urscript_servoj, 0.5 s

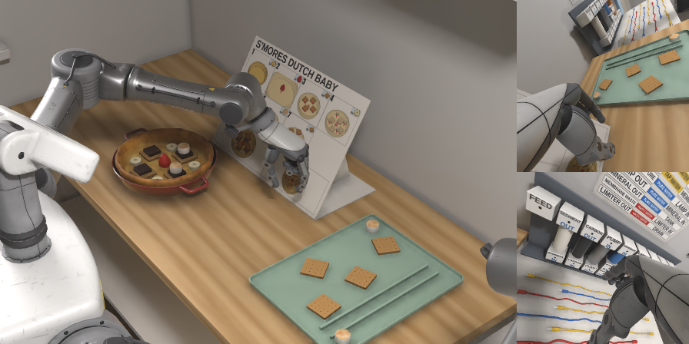R joints 64 71 -38 81 -115 80 -145, 714 -409 237, 0 0 -100, 97 -26 0, 104, tips 9 -10 133, 25 112 135, 7 113 135, -11 113 131. L joints 68 76 -70 102 97 -45 -8, 679 326 104, -1 0 -100, -69 72 0, 23, tips 14 -24 134, 16 -78 135, 7 -47 80, -11 -44 71. Torso joints 683. Base. Camera -81 -942 1163, 39 72 -57, 87 -48 -1
servoj([1.1199, 1.2431, -0.6691, 1.4172, -2.0134, 1.4022, -2.5281]) # right
rq_move(0) # right
set_thumb([0.009, -0.010, 0.133]) # right
set_index([0.025, 0.112, 0.135]) # right
set_middle([0.007, 0.113, 0.135]) # right
set_ring([-0.011, 0.113, 0.131]) # right
servoj([1.1793, 1.3215, -1.2224, 1.7823, 1.6944, -0.7839, -0.1426]) # left
rq_move(200) # left
set_thumb([0.014, -0.024, 0.134]) # left
set_index([0.016, -0.078, 0.135]) # left
set_middle([0.007, -0.047, 0.080]) # left
set_ring([-0.011, -0.044, 0.071]) # left
set_torso([0.683])
set_base([0.000, 0.000, 0.0000])

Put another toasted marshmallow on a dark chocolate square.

servoj([1.0977, 1.2437, -0.6714, 1.4290, -2.0190, 1.3832, -2.5175]) # right
servoj([1.2640, 1.0001, -1.2502, 1.4948, 1.5550, -0.8136, -0.0212]) # left
rq_move(199) # left
set_thumb([0.014, -0.023, 0.134]) # left
set_index([0.016, -0.077, 0.135]) # left
set_ring([-0.011, -0.044, 0.070]) # left
set_torso([0.696])
set_base([0.000, 0.000, 0.0003])
